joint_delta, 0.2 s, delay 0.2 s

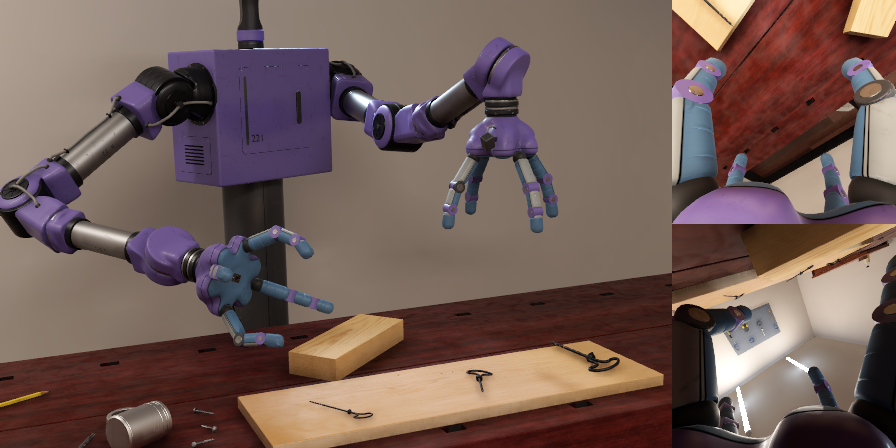R joints -17 57 109 -11 -5 45, 657 -436 135, 97 20 -14, 4 42 91, 125, tips 0 -73 179, 146 0 157, 0 72 179, -146 0 157. L joints 71 -21 42 54 -150 148, 739 8 213, 0 0 -100, -36 -93 0, 195, tips 0 110 179, 110 0 179, 0 -110 179, -110 0 179. Camera 1701 -1287 490, -73 67 -18, 68 73 -3

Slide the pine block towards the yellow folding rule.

R501462619671189535501t500500500i500500500m500500500r500500500 L500500501500500500500
